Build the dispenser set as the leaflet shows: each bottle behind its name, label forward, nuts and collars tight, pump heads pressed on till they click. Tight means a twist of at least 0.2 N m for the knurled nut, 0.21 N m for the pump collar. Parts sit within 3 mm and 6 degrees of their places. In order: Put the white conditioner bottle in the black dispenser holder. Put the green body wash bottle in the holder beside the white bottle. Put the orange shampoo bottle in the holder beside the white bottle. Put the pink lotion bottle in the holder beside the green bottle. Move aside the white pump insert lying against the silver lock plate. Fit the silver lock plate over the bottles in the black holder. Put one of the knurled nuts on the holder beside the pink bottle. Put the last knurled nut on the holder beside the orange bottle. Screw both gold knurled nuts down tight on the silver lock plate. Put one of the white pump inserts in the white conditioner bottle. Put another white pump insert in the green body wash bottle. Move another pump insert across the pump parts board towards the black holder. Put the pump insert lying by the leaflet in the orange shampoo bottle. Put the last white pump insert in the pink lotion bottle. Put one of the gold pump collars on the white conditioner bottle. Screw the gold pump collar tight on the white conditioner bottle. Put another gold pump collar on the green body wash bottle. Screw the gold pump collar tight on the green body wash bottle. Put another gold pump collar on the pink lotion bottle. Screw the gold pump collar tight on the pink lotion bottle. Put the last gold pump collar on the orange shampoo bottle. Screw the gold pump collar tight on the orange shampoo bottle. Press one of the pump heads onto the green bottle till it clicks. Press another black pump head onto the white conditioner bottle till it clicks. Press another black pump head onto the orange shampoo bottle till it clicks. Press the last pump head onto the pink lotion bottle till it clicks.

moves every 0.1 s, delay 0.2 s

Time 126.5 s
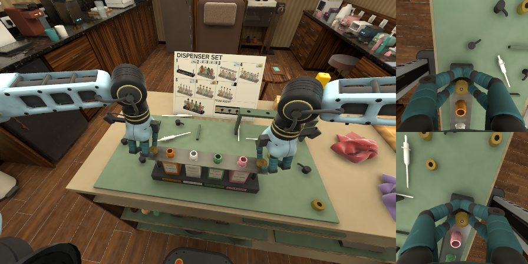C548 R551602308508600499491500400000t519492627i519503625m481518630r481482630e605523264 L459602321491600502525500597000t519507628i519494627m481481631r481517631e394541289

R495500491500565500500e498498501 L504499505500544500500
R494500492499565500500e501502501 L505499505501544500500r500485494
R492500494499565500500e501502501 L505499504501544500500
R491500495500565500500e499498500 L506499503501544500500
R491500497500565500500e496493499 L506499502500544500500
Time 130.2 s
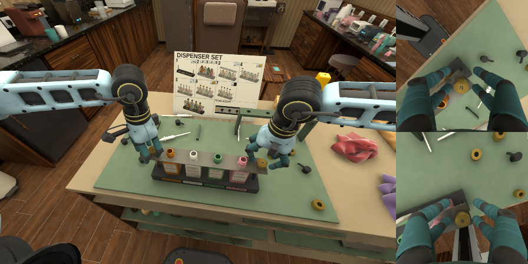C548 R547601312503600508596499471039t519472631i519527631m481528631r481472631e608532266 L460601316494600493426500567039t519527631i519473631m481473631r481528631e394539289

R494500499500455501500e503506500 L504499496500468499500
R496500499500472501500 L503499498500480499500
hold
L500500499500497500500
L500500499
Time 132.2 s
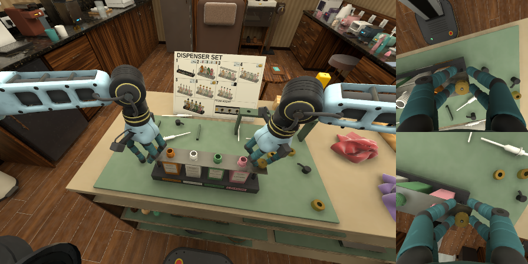C548 R546602313500600509600500504018t519482630i519516631m481519631r481480631e609534266 L461601315496600492412500548016t519515631i519483631m481480632r481520632e393539288

R509499495500564500500t500511495i500483491e495490500 L495499503500546501500t500487494i500521490m500524489r500477490
R508499493500565499500i500491495m500475488e495490500 L496499504500547501500t500488494i500520490m500527487r500474488
R507499492500566499500e495492501 L497499505501547500500t500493497i500512494m500525488r500475489
R505499491500566499500e495492501 L498499505501547500500t500494497i500509495m500523489r500476489
R504499490500566499500e495493501 L498499506500547500500t500495498i500508496m500522490r500478491
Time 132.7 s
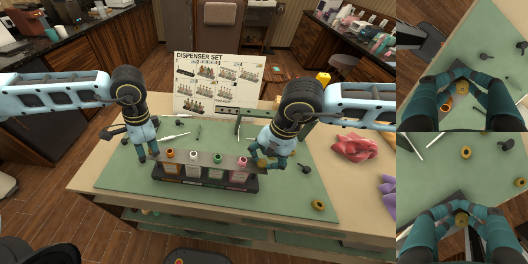C548 R550602310507600505563500422000t519491627i519503625m481517630r481481630e608530265 L459601317492600496461500592000t519506627i519495626m481483631r481519631e393540288

R502499490500565500500e495493501 L500499506500547500500i500507496m500521490r500479491
R500499490500565500500e496493501 L501499506500547500500t500496498i500507496m500520491
R498499490500565500500e496493500 L502499505501547500500i500506497r500480492
R497499490500566500500e496493500 L503499505501547500500
R495499492500566500500e495493500 L504499505500547500500t500496499m500519492
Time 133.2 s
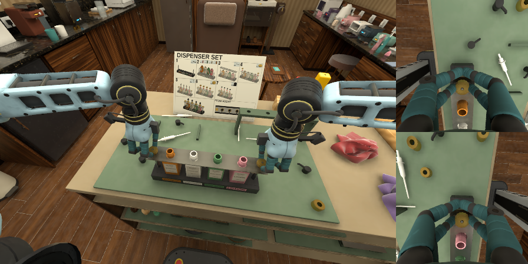C548 R551602306509600498472500404000t519491627i519503625m481517631r481482630e607527265 L459602320492600502529500596000t519507627i519495626m481483631r481519631e393541289

R494499493500566500500e495492500 L505499504500547500500m500520492
R492499494500566500500e495492500 L505499503500547500500
R492499496500566500500e495492499 L506499503500547500500m500519492r500481492
R491499498500565501500e495492498 L507499502500547500500t500497499i500505498m500518493r500482493
R491499499500564501500 L507499501500546500500t500498498i500504498m500517493r500483493
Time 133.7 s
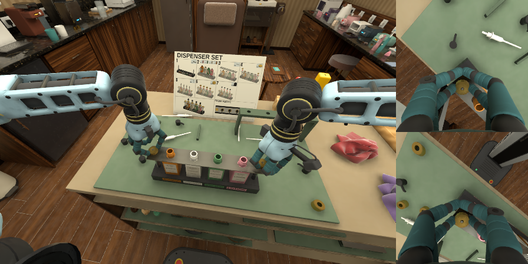C548 R548602303503600492405500469000t519491627i519503625m481518631r481482630e605524264 L461602323495600507584500555000t519507628i519495627m481483631r481519631e393542289

R492499500500556501500 L506499500500541499500t500498499i500503499m500516494r500484494
R494499501500545500500 L505499499500533499500t500499499m500515494
R497499501500528500500 L504499498500520500500t500497499i500504498m500517493r500483493
Li500505498m500518493
L501499498501503500500i500505497r500482493
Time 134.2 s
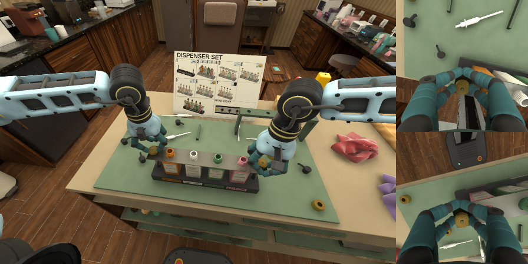C548 R544602304496600491410500543000t519491627i519503625m481518631r481482630e603520264 L463601324500600508600500503000t519507628i519494627m481483631r481519631e393543289

hold
Li500505498
Li500504498
Rt500505498 Lm500517493
R501499499501499500500t500501500i500498499m500482492r500518493 L501499498499499500500t500502500i500499500m500512495r500488495
R502498499501497500500t500490503i500512504m500496498r500504498 L501499498499497500500t500512503i500488503m500500499r500499499e502496501
R503498498501488500500t500483504i500523506m500508501r500493501 L500499497500491500500t500519503i500480504m500492500r500507500
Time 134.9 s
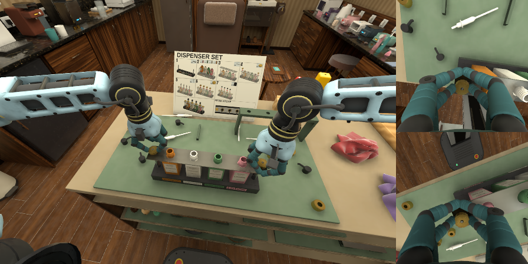C548 R544602304496600492411500546000t519491627i519503625m481518631r481482630e603520263 L463601324500600509600500500000t519507628i519494627m481483631r481519631e393543289

R505499498501475500500t500484503i500523505m500510500r500491500 L498499497500483500500t500517502i500481503m500490500r500509500
R507499497501459500500m500510500r500490501 L496499497500471500500i500487502m500491500r500509501
R508500498500447500500m500505500r500495500 L494499498500462500500m500496500r500504500
R509500500500439500500m500501500e503508504 L494499497500456500500r500501500
R509500501500436500500t500499500 L494499496500454500500
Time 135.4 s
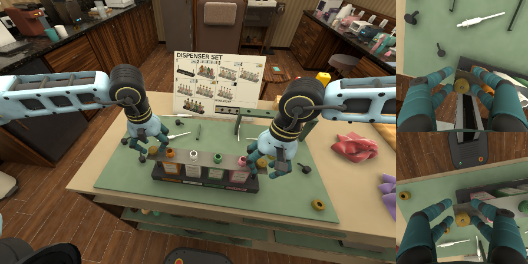C548 R546601303499600492400500507037t519473631i519526631m481528631r481472631e605523264 L462601323498600508596500530038t519527631i519474631m481472631r481528631e393542289

R508500503500435500500 L494500495500453500500
R508500504500435500500 L495500494500453500500e503496501
R507499506500435500500 L496500493500453500500
R506499507500435500500 L497499493500453500500
R504500508501435500500e502506502 L498499492500453500500
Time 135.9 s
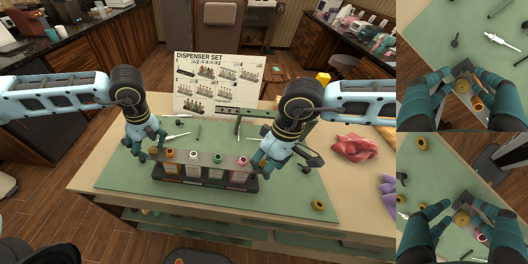C548 R550602305505600494430499429039t519472631i519527631m481528631r481472631e607527265 L460602322494600505560499580039t519528631i519473631m481472631r481528631e393542288

R502500508501434500500e501505502 L498499492500453500500
R500500508501434500500e501505502 L499500492500453500500
R498499508500434500500e502506502 L500500492499453500500
R497499508500435500500e502507502 L501500492499453500500
R495500507500435500500e502507502 L502499492500453500500
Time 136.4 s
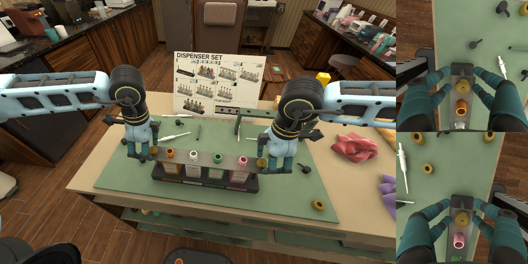C548 R551602309508600501519499402039t519472631i519527631m481528631r481472631e608529265 L459602318492600500495499600039t519528631i519473631m481472631r481528631e393541288

R494500506501435500500e503508501 L503499493500453500500
R492499504501435501500e503508501 L504499493500453500500
R491499502501435501500e503508501 L505499494500453500500
R491499501500436500500e503507501 L506500495500454500500
R492500500500443500500e502507502 L505500496500459500500
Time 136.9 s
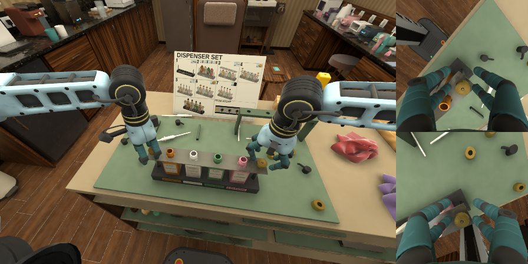C548 R548602312504600507592500460039t519472631i519527631m481528631r481472631e609532266 L460601316494600495432500573039t519528631i519473631m481472631r481528631e393540288

R493500499500454500500e502506501 L504500496500467500500
R496500499500471501500 L503499497500479499500
R498500498500485501500
hold
R500499499
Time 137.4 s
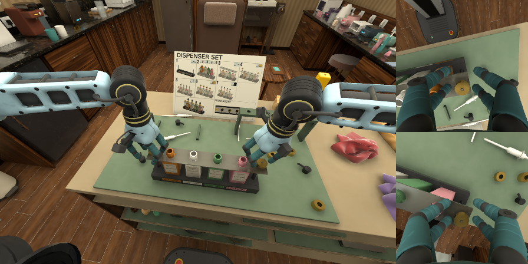C548 R545602312498600508596500528039t519472631i519527631m481528631r481472631e609534266 L462601314497600492405500531039t519528631i519473631m481472631r481528631e393539288

hold
hold
R500500499501501500500t500510500i500490500m500490500r500510500 L499500500499501501500t500490500i500511500m500511500r500490500
R499500499501504500500t500512500i500489500m500488500r500511500 L498501501499503501500t500489500i500512500m500512500r500488500
R501500499501514500500t500511500i500489500m500488500r500512500 L498501501499510501500t500489500i500512500m500512500r500488500
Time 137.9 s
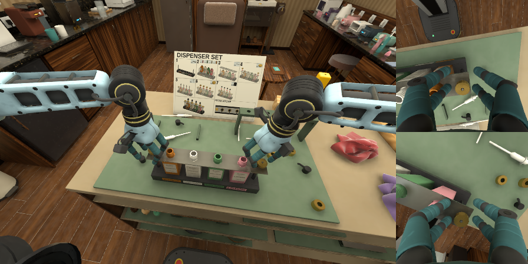C548 R545601312497600508595500530035t519475631i519526631m481526631r481474631e609535266 L462601314497600492405500530035t519525631i519474631m481474631r481526631e393539288

R503499500501526500500t500502499i500496499m500496499r500504499 L497500501500518500500t500497499i500506498m500506498r500494498
R506499499500542500500t500505497i500490496m500489495r500511495 L496500501500530500500t500494497i500512494m500515494r500486494e501499501
R508500499500554500500t500510495i500482492m500479491r500521491 L495501502500539500500t500489494i500520489m500525488r500477488e500498500
R509500497500562499500t500513494i500479490m500474488r500525488 L495500504500544500500t500488494i500519490m500526487r500475488
R509499495500564499500i500486493m500475488e495489500 L495499505500546500500t500493497i500512494
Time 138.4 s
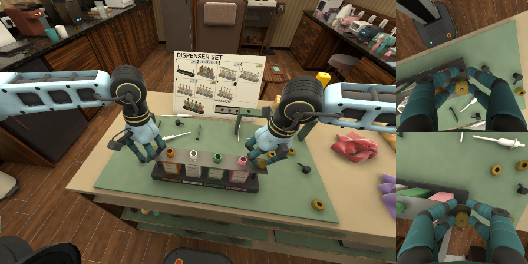C548 R547602313501600509599500487004t519488628i519509627m481518631r481482630e609534266 L460602315495600492419500558001t519511628i519494626m481481631r481519630e394540288

R508499494500565499500 L497499506501547500500i500507496m500525488
R507499492500566500500t500505498i500492496 L498499506501547500500
R505499491500566500500r500524489 L499499506501547500500
R504499490500566500500e496492500 L500499506500547500500
R502499490500566500500e495491500 L501499506500548500500
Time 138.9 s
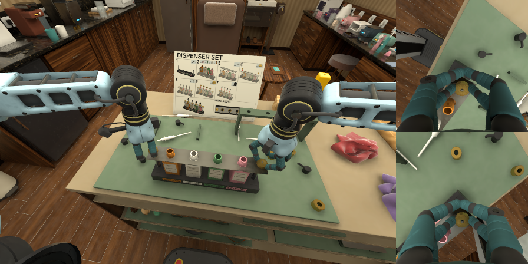C548 R551602310508600504547500412000t519492627i519503625m481518631r481482630e608530266 L458602318491600497474500596000t519509627i519498624m481482630r481518630e393541289

R500499489500566500500 L502499506501548500500
R498499490500565500500 L503499505501548500500
R496499490500565500500 L504499505501547500500
R494499491500566500500e495492500 L505499504500547500500e500500500
R493499492500566500500e494491500 L506499504500547500500e500499500
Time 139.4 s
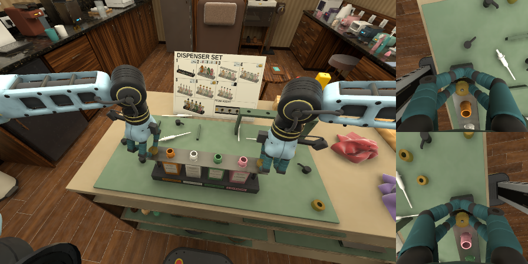C548 R551602306508600496454500411000t519492627i519503625m481518631r481482630e607527265 L459602321492600504542500591000t519509627i519498624m481482630r481519630e393542289

R492499494500566500500e494490500 L507499503500548500500
R491499496500566500500e495491499 L507499502500548500500
R490499498500566501500e495491499 L508499501500547500500
R490499499500564501500e495491498 L508499499500546499500
R492499501500556501500 L507499498500540499500
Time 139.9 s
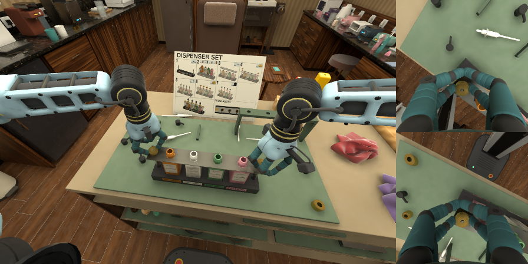C548 R547602303501600491401500488000t519492627i519503625m481518631r481482630e605523264 L461602324496600508591500542000t519509627i519498624m481482630r481519630e393542289

R494499501500544500500 L505499497500533499500
R496499501500528500500 L503499497500520500500
L502499497500510500500
hold
hold
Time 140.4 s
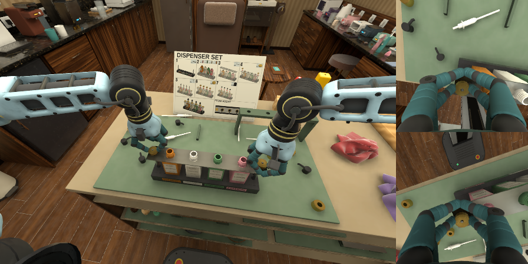C548 R544602303496600491412500547000t519492627i519503625m481518630r481482630e603521263 L463602324500600509600500500000t519509627i519498624m481482630r481518630e393543288

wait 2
R501499500501499500500t500504498i500494496m500477489r500523489 L500499495499499500500t500496498i500506497m500523489r500477489
R501499500502496500500t500497501i500503501m500487495r500513495 L500498494499497500500t500503501i500496502m500513495r500487495
R502499499502486500500t500486504i500517505m500502500r500498500e500500500 L499498493499490500500t500513504i500482506m500498500r500501500
R504499498501473501500t500482504i500523506m500509501r500491501 L498498494499481500500t500518504i500476506m500491500r500508500
R507499498501457501500t500485503m500511501r500491501 L496499495499470500500m500490501r500509501
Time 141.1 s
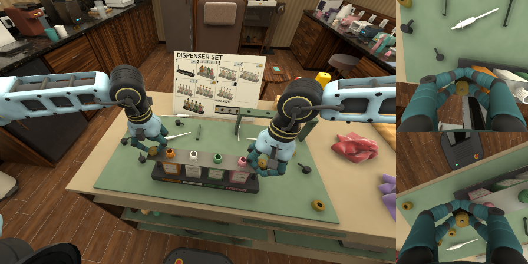C548 R544602303496600492410500543004t519487628i519508627m481518630r481481630e603521263 L463602323500600509600500504005t519513628i519493627m481481630r481520630e393543288

R509499498500445500500i500512502r500492501 L494499497500461500500r500508501
R509500500500438500500m500504500r500497500 L494500497500456500500m500497500r500503500
R509500502500436500500m500501500e503508504 L494500496500453500500e502495500
R508500503500435500500i500501500e502507503 L495500495500453500500
R508499504500435500500m500499500e502507503 L495499494500453500500
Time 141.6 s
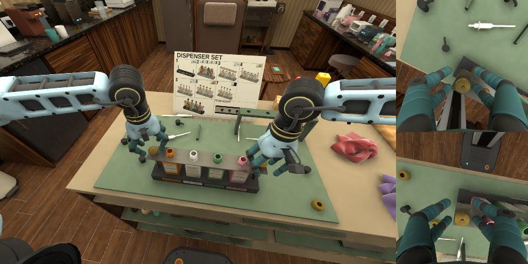C548 R548602304502600492405499468038t519472631i519527631m481528631r481472631e605524264 L460602322496600507583500555038t519528631i519473631m481472631r481528631e393543288

R507499505500434500500e502508503 L496499493500453500500
R506500507500434500500e503508503 L497499492500453500500
R504500508501434500500e502507503 L498500492500453500500
R502500508501435500500 L498500492500453500500
R499499508501435500500 L499500492499453500500
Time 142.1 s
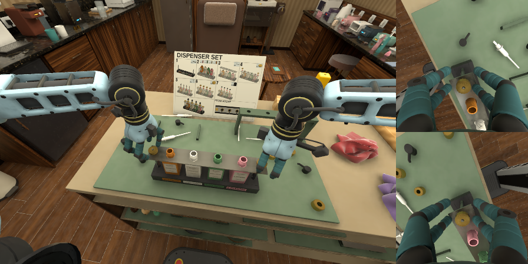C548 R551602307507600497473499404039t519472631i519528631m481528631r481472631e607528265 L459602320492600503528499596038t519528631i519473631m481473631r481528631e393541288

R498500508500435500500 L500499492499453500500
R496499508500435500500e501507503 L501499492500453500500
R495500507500435500500e501506502 L502500492500453500500
R493499506501434500500e502506501 L503500493500453500500
R492500504501434500500e503507501 L504499493500453500500
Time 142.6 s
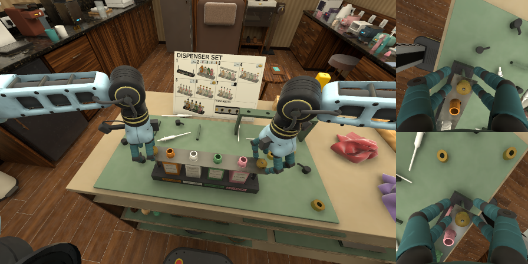C548 R550602311507600503556499417039t519472631i519528631m481527631r481472631e608531266 L459602317492600497466500594038t519528631i519473631m481473631r481528631e393541288

R491500503501434501500e503507501 L505499494500453500500
R491500501500437501500 L506499495500454500500
R493500499500445500500 L505500496499460500500
R494499499500456500500 L504500497499468499500
R496499498500472500500 L503500497500481499500
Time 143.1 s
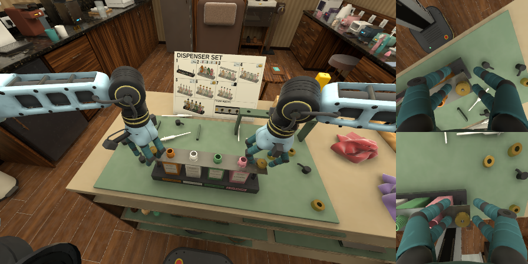C548 R546602313501600508600499498039t519472631i519528631m481527631r481472631e609534267 L461602314495600493414499551038t519528631i519473631m481473631r481528631e393540288

R498499499 L501499498500491500500
hold
L500499499500499500500
hold
hold
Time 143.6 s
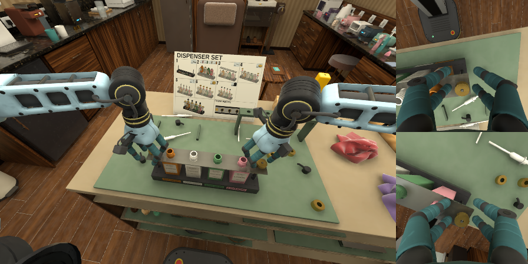C548 R545602313499600508595499530039t519472631i519528631m481527631r481472631e609535267 L462602314497600492405500530038t519528631i519473631m481473631r481528631e393540288

R500500498501501501500t500512500i500488500m500488500r500512500 L500500500500501500500t500489500i500511500m500511500r500489500
R500500498501503501500 L500501501500503500500
R502500498501513501500i500491500m500491500r500509500 L499501502500510500500t500489500i500511500m500511500r500488500e502497501
R504500499500526501500t500504498i500492497m500492497r500508497 L498500502500519500500t500497499i500505498m500505498r500494498
R507500499500542501500t500508496i500486494m500483493r500516494e498495499 L497499502500530500500t500494497i500512495m500513495r500486495
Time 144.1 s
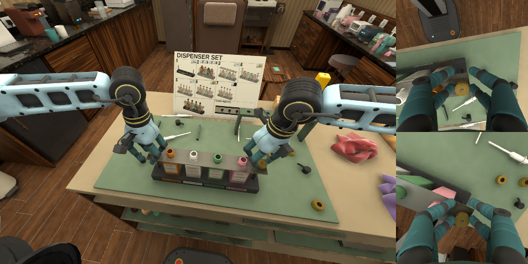C548 R545602312498600509597500526018t519483631i519517631m481519632r481480632e610535266 L461602314497600492406500534018t519517631i519483631m481481631r481520631e393540288

R508500498500554500500t500514493i500478489m500474487r500525488e497492499 L496499503500539500500t500489494i500519490m500523489r500477489
R509500496500561500500i500481490m500473487r500526487e496490499 L495499503501544500500t500488494i500519490m500525488r500475488
R509499495500564499500i500489494 L495499504501547500500i500512494
R508499493500565499500 L496499504501547500500t500495498i500507496
R507499492500566499500 L497499505500547500500
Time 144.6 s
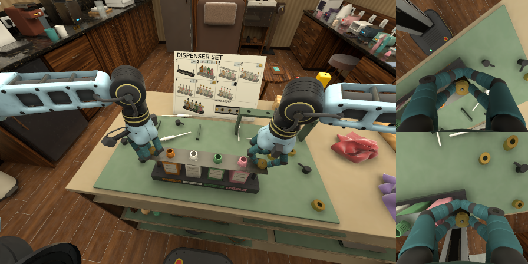C548 R549602312504600508588501452000t519492627i519504625m481518631r481482631e609532265 L459602316494600494437500578000t519508626i519497624m481483630r481518631e393540288

R505499490500566500500e495492501 L499499505500547500500
R503499490500566500500 L499499506500547500500
R502499489500565500500 L501499506501547500500
R500499489500565500500 L501499505501547500500e501498500
R498499490500565500500 L503499505501548500500
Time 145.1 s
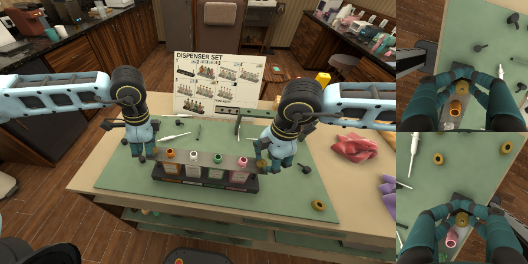C548 R551602308509600501510500401000t519492627i519504625m481518631r481482631e608529265 L458602319492600499502501600000t519508627i519497625m481483630r481518631e393542289

R496499490500566500500e493491501 L504499505500548500500
R494499491500566500500e493490501 L505499504500547500500m500523489
R493499492500566500500e493491501 L505499504500547500500
R492500494500565500500e494492501 L506498503501547500500
R491499495500565500500e494492500 L507499502500547500500
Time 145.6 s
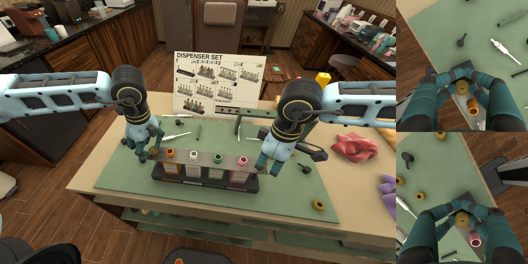C548 R549602304506600494424501435000t519492627i519504625m481518631r481482631e606526265 L460602322493600505566501575000t519508627i519497625m481483630r481518631e393541289

R490499497500566500500e494491500 L507499501500547500500
R490499499500564501500e495491499 L507499500500546500500
R492499500500556501500 L507499499500541499500
R494499501500545501500 L506499498500533499500
R496499501500528500500 L504499498500520499500
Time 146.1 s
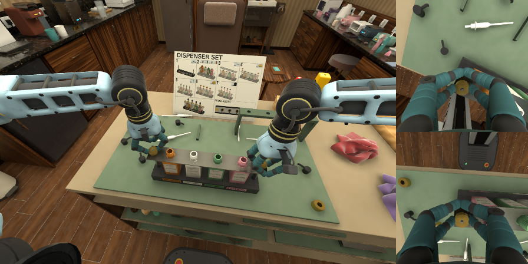C548 R545602303498600491403501523000t519492627i519504625m481518631r481482631e604522264 L462602324498600508598501518000t519508627i519497625m481483630r481518630e393542289

hold
L501498497500503500500
hold
hold
hold
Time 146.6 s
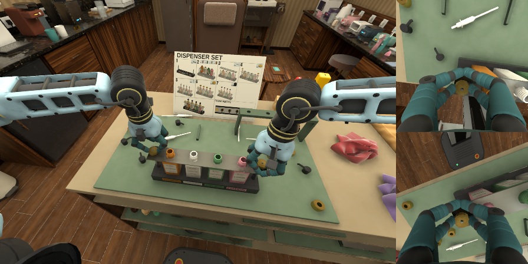C548 R544602304496600492411501546000t519492627i519504625m481517631r481482631e603521264 L463602324500600509600500499000t519508627i519497625m481482630r481518630e393543289

R501499499501499501500 L500498497500499500500
R502499499501496501500t500501500i500497499m500481492r500519492 L500498496500496500500t500500499i500501500m500517493r500482493
R503499498501486501500t500490503i500511504m500496498r500505498 L499498496500489500500t500510503i500488504m500503498r500496498
R505499498501474500500t500482504i500522505m500508500r500493500 L498498496499481500500t500517504i500478506m500492500r500507500
R507499498501458500500t500483503i500522505m500510500r500491500e502505502 L496498496499470500500t500516504i500478506m500490501r500509501
R508499498500446500500m500510500r500490500e502507503 L495499496500461500500t500510502i500485503m500490501r500509501
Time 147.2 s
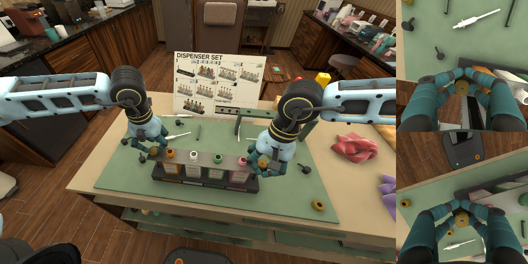C548 R545602303497600492404499529021t519479630i519517629m481521631r481479631e604522263 L463602323499600508599500513022t519521630i519483629m481479630r481522631e393543289

R509500499500438500500m500505500r500495500e503508503 L494500496500455500500m500495501r500505501
R509500501500435500500e503509503 L494500496500453500500r500502500
R509500503500435500500 L494500495500453500500
R509499505500435500500m500499500 L495500494500453500500m500501500
R507499506500435500500 L496499493500453500500e501496500
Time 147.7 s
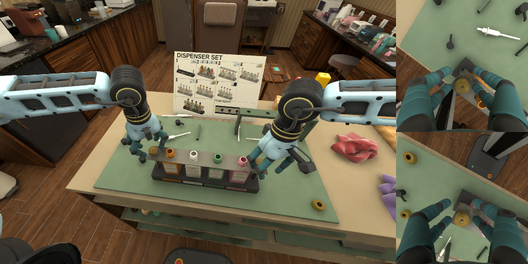C548 R549602304504600493419499442038t519473631i519527631m481528631r481472631e606525264 L460602322494600506570500571038t519527631i519473631m481472631r481528631e393542289

R505500507500435500500 L496499493500453500500
R503500507501435500500e502506502 L497499492500453500500
R502500508501434500500e501505502 L498499492500453500500
R500499508501434500500 L500500492500453500500
R498499508500435500500 L501500492500453500500
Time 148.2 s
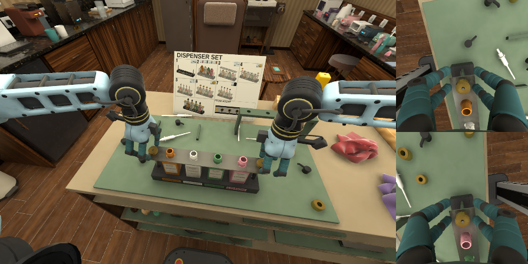C548 R551602308508600499492499400038t519473631i519527631m481527631r481472631e607528265 L458602319492600502515500599039t519527631i519473631m481472631r481528631e393541288

R497499508501435500500 L502500492500453500500
R495500507501435500500e502507502 L502500492500453500500
R493500506501435500500e502506501 L503499493499453500500
R492500504500435500500e502506501 L504499493500452500500e501496500
R491499502500435500500e503507501 L505499494500452499500e501496500
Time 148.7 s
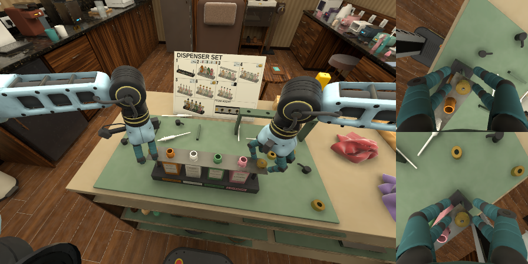C548 R549602311506600506577499437038t519473631i519527631m481527631r481472631e608531266 L459602316493600496448500585039t519527631i519473631m481472631r481528631e393541288

R491499501500436501500e503507501 L505499495500454500500e501496500
R493500500500444501500 L505500495500460500500e501497500
R494500499500455501500 L504500496500468500500
R496500499501472500500 L503500498500480499500
hold
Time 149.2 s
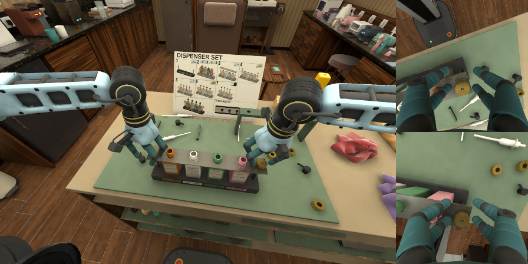C548 R546602312499600508598500519038t519473631i519527631m481527631r481472631e609534266 L461602314496600492407499537039t519527631i519473631m481472631r481528631e393539288

hold
hold
hold
R500499498499501501500t500505500i500494500m500494500r500505500 L500499499500501501500t500494500i500506500m500506500r500494500
R501499498499504501500t500511500i500488500m500488500r500511500 L500499500500503501500t500488500i500512500m500512500r500488500
R502499499500514501500t500511500i500488500m500488500r500511500 L499500500500510501500t500488500i500512500m500512500r500488500
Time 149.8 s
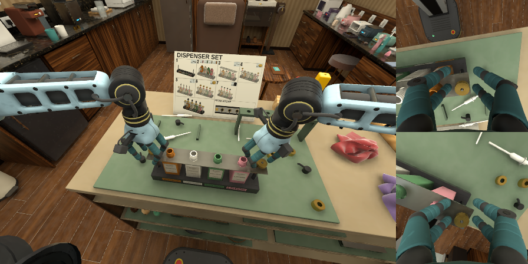C548 R545602312498600509595499530037t519473631i519527631m481527631r481472631e609535266 L462602314498600492404500530038t519527631i519473631m481473631r481528631e393539288

R504500499500526500500t500505500i500494500m500495500r500510500 L497500501500519500500t500497499i500505499m500505499r500494499
R506500499500542500500t500502500m500499500r500501500e498494500 L496500501500530500500t500494497i500511496m500513495r500487495
R508500498500554500500t500503498i500494497m500492497r500507497e497491499 L495500502500539500500t500489494i500518491m500522490r500478490
R509500497500561500500t500509496i500484493m500482493r500516493 L495500503500544500500t500486493i500522489m500527487r500473487
R509500495500564500500t500514493i500477488m500473487r500525488 L495499504500547501500t500491495i500515492
